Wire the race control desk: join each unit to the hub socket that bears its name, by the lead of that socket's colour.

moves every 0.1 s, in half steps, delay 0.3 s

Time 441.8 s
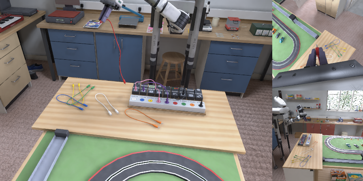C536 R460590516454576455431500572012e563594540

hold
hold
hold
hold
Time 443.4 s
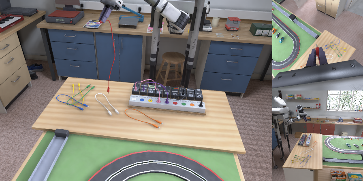C536 R460590516454576455431500572012e563594540

hold
hold
hold
hold
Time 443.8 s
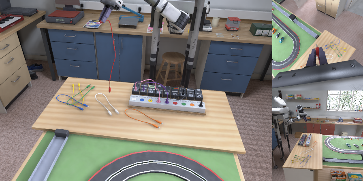C536 R460590516454576455431500572012e563594540

hold
hold
hold
hold
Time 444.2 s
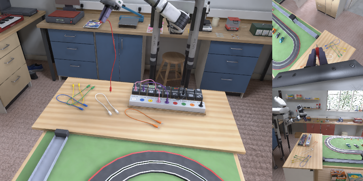C536 R460590516454576455431500572012e563594540

hold
hold
hold
hold
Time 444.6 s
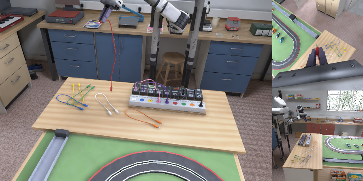C536 R460590516454576455431500572012e563594540

hold
hold
hold
hold
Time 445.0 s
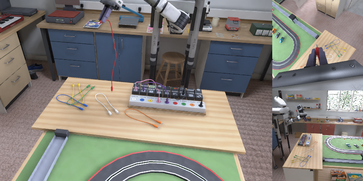C536 R460590516454576455431500572012e563594540

hold
hold
hold
hold
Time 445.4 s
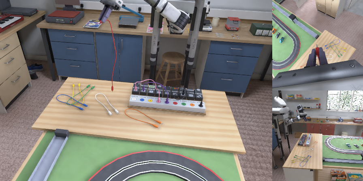C536 R460590516454576455431500572012e563594540

hold
hold
hold
hold
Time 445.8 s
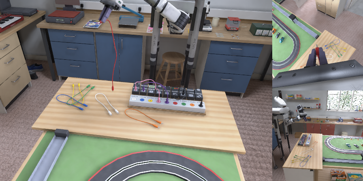C536 R460590516454576455431500572012e563594540

hold
hold
hold
hold
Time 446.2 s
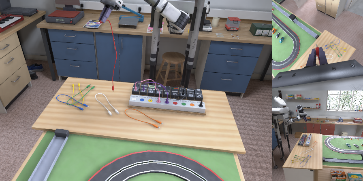C536 R460590516454576455431500572012e563594540

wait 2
R503500488
R505502473500498500500
R512502454503496499500
R519502443
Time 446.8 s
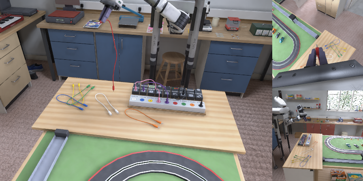C536 R460590515454576455431500572012e564594540

R535502444501496498500
R551504449501496498500e530512490
R565502449501494498500e540514489
R570504440502494497500
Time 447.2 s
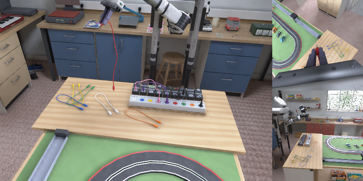C536 R464590505455577455429500571012e566595539

R579504426502492497500
R588504418504492498500
R603504421504492498500
R619506430504492498500
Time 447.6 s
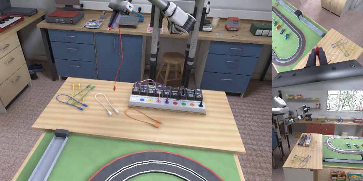C536 R477591493459579454426500567012e574597537

R629506441502490497500
R635504450505490496500e575518504
R636504455505492496500
R637504458504492498500
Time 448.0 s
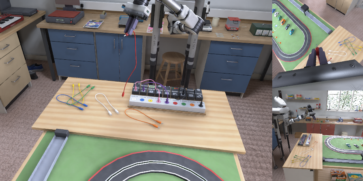C536 R500592478462580454422500563012e588599537

R637506458504492498500
R637504461504492498500
R639504462505492496500
R638504463502492497500e554510519
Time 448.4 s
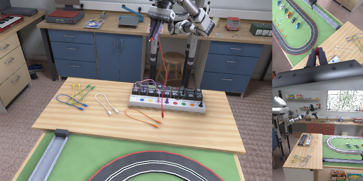C536 R528593469466582454419499558012e602602539

R640504464502492497500
R638506463504492498500
R634504466504492498500
R625504469504492498500
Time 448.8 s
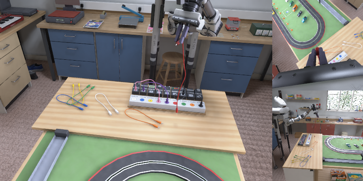C536 R555594461470584454416500554012e614604543

R611504473502494497500
R597504476502494497500
R582502478
R573500482501496498500
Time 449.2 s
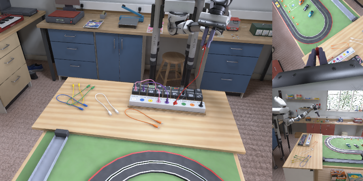C536 R581595455474585455413499550012e620602547

R564500484503496499500
R558502487503496499500
R542502489501496498500
R528502494
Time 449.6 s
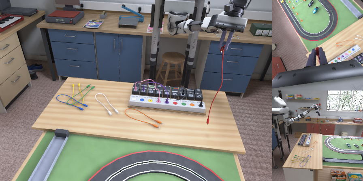C536 R596595451476586456412500548012e620600548

R512500496
hold
hold
hold
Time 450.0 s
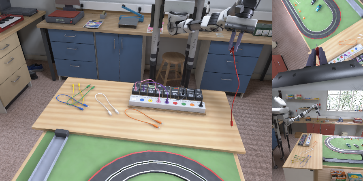C536 R603595449477587456411500546012e619598548

hold
hold
hold
hold
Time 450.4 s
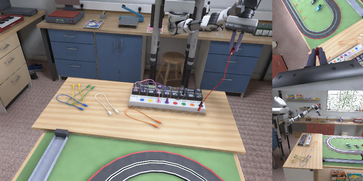C536 R603595449477587456411500546012e618598548

hold
hold
hold
hold
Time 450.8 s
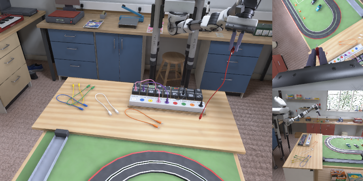C536 R603595449477587456411500546012e618598548

hold
hold
hold
hold
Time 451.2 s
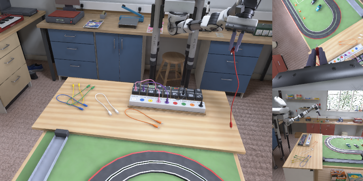C536 R603595449477587456411500546012e618598548

hold
hold
hold
hold
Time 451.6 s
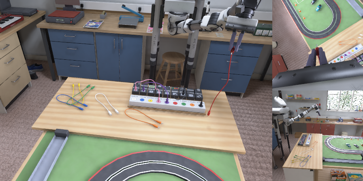C536 R603595449477587456411500546012e618598548

hold
hold
hold
hold
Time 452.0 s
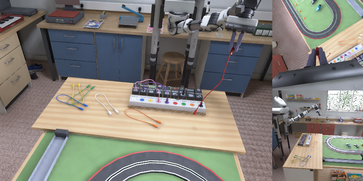C536 R603595449477587456411500546012e618598548

hold
hold
hold
hold
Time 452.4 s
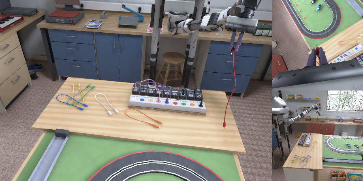C536 R603595449477587456411500546012e618598548

hold
hold
hold
hold
